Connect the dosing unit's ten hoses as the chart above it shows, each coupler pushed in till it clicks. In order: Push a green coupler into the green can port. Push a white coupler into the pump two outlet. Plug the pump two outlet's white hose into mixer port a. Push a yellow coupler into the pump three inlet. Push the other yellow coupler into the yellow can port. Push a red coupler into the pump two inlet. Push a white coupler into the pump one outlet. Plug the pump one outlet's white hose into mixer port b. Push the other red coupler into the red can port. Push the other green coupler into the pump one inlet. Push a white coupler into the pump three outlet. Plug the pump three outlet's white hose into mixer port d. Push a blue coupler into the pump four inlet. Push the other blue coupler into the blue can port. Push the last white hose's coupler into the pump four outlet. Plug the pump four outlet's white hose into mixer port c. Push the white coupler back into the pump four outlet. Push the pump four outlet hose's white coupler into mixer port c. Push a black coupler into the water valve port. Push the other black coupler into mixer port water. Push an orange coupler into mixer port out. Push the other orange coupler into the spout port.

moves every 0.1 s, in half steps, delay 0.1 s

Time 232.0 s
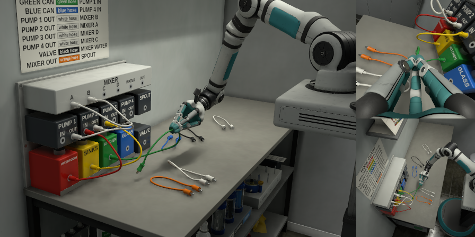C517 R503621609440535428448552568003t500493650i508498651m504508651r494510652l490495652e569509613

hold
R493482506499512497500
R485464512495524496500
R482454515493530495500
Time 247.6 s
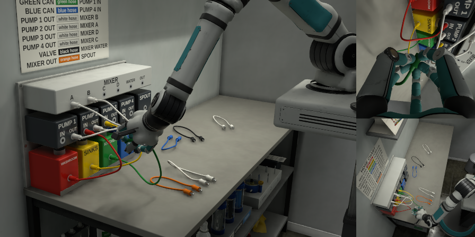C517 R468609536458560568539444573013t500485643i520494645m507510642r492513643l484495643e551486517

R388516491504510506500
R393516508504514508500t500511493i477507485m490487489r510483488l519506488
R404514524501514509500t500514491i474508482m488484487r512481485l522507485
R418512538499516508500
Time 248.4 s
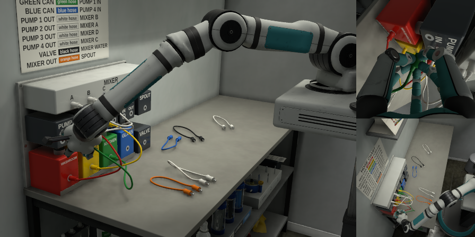C517 R429615545469554578558446561012t500486643i519494645m508510642r493514643l484495643e532525520

R491500514
hold
hold
hold
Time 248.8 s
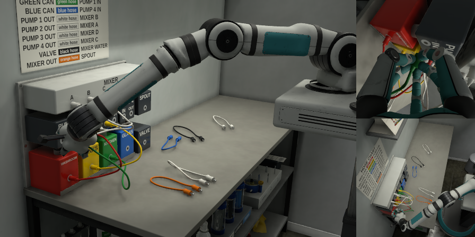C517 R426616548470553579560447559012t500486643i519494645m508510642r493514643l484495643e531530521

R501496503
R499496502498500499500
R499496504
R499496504
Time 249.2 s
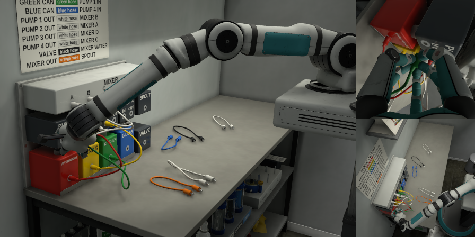C517 R425616548470554579560447560012t500486643i519494645m508510642r493514643l484495643e530531522

R499498504
R499498504
R498496506
hold
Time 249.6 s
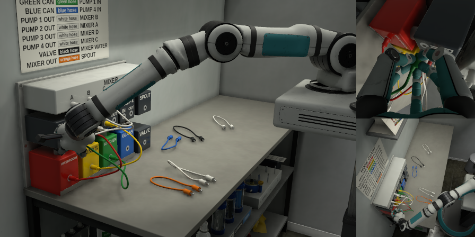C517 R424616549470554579560447560012t500486643i519494645m508510642r493514643l484495643e530532522

R501496504498500499500
R499498504
R496498505
R496496505
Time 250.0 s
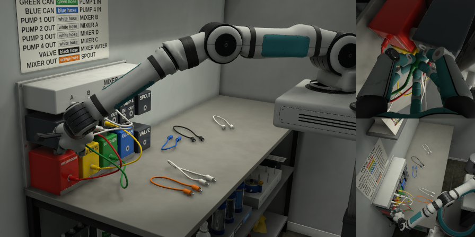C517 R423616550470554578560447560012t500486643i519494645m508510642r493514643l484495643e530533523

R495496507
R495498507
R496496505
hold
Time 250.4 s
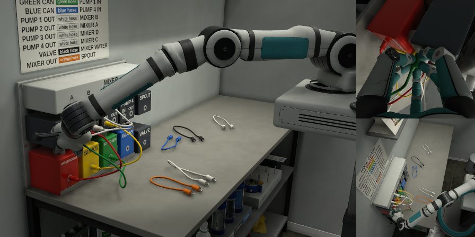C517 R422616550470554578560447560012t500486643i519494645m507510642r493514643l484495643e530536523

hold
Rt500512493i476508485m490486489r510482488l520506488
R499496502504492508500t500508496i481506489m492490493r507486492l516504492
R499496502508484518500t500506497i484505491m494492495r505489494l512503494
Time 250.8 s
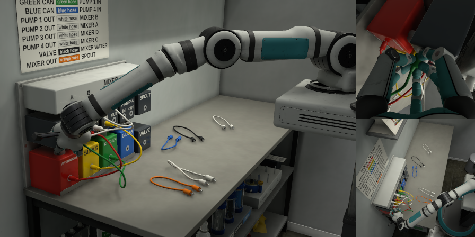C517 R421616551469554578560447560012t500486643i519494646m507510642r493514643l484496643e530536523

R500492500510478521500t500505498i486504493m496494496r504490495l511503495
R501490498511476521500t500504498i488504493m496495497r504491496l510502496
R501490498511476521500t500503499i489504494m497496498r503492497l509502497
R499494502510478521500i495502497m498497498r503493496l508502496
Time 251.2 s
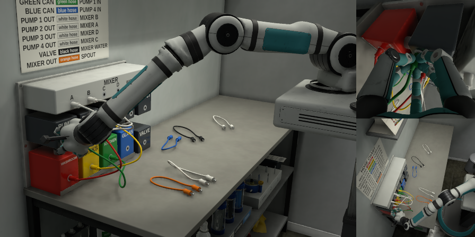C517 R421615550450542576557450565012t500485644i512496642m507509642r492514644l483495645e531527523

R501498504510478521500t500502499i499501500m499498499r502494497
R498498506511478521500l508502497
R496496505507484515500m499499499r501495497l507501497
Ri500501500
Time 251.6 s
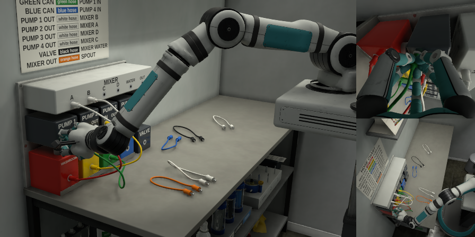C517 R421616550434529569553453570012t500485644i511496642m507509643r493514644l482495645e531524524

Rt500501499r500495498l508502496
hold
Rt500501500l507503497
Ri501500500m500499500
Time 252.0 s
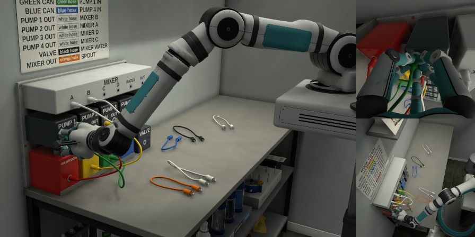C517 R421615551433528569553453571012t500485644i511496642m507510642r492514644l482494645e531523524

Rt500503499i498501499m498497498r502493497l510503495
R501496503499496502500t500510494i488504492m492488492r508484490l520507488
R502496505501490503500t500518487i477507482m485479481r515475479l530510477
R502496505501488503500t500519486i477508481m485479479r515474478l531511475
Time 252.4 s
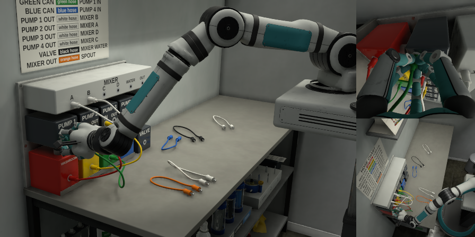C517 R421615551431527567552454572010t500486643i510496642m506509642r493513644l483495645e531523524

R502498505501488503500t500519487m485480480r514475479
R500498506
R495496507
R491496507
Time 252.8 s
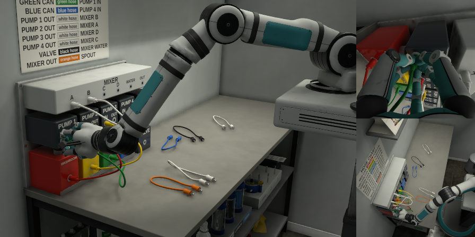C517 R421615551427526563547453575009t500487643i509496641m506508641r494513643l483495644e531521526

R488496509
R486496510
R484496509
R484496509
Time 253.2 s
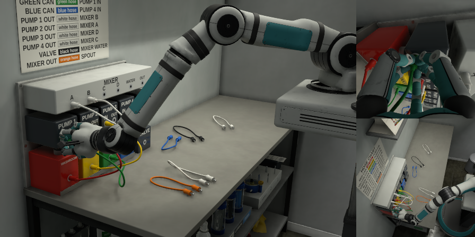C517 R420615552427526563547453575009t500487643i509496641m506508641r494513643l483495644e531522526

R486494508r514475478l531509476
hold
hold
R497496503t500510494i487505491m492488491r509485490l519506489
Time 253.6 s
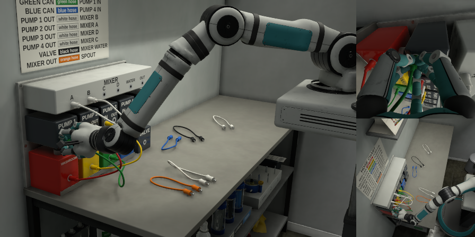C517 R419615552427526563547453575009t500487643i509496641m506508641r494513643l483495644e531522526

R507496498t500501499i499501499m499499499r501498499l502501499
R507496498t500499500i500500499m500501500r499500500l499500500
R507496498i500500499r499500500
Rt500500499i500500499m500500499r500500499l500500499
